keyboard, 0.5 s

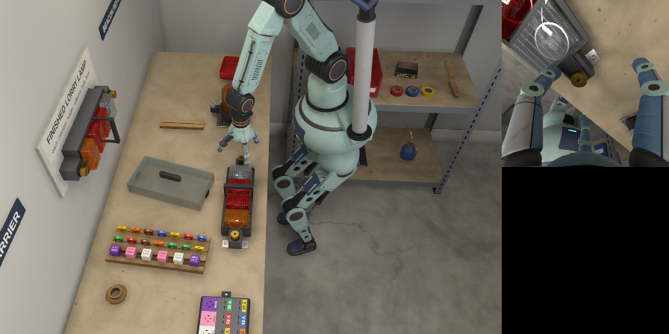R -31 1245 1150, 1 100 -1, -31 1 95, 127, tips 0 -51 154, 71 41 146, -71 41 147. Base. Camera 1323, 0 76 65, 100 0 0

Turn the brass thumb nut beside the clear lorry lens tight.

> d31 r84 w26 z15 thumb 0 28 20 B 0 1 0.1
